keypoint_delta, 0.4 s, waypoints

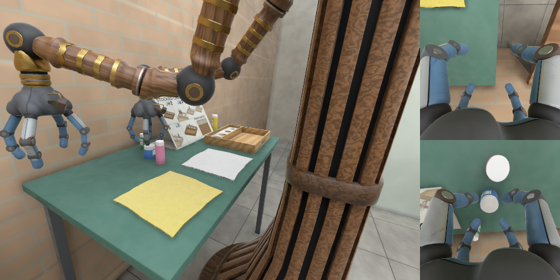R -276 282 864, 0 100 -1, -98 0 -19, 78, tips 0 -48 179, 49 0 179, 0 49 179, -48 0 179. L -443 218 518, 0 100 0, 26 0 -96, 130, tips 0 75 179, 74 0 179, 0 -75 179, -74 0 179. Base. Camera 378, 1 31 95, 100 -4 0

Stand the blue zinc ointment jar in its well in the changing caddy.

R502533500486501497513500503t500509500i493500500m500493500r509500500 L500500500501500496499500504t500500501i500500500m500500500r500500500 B500500500
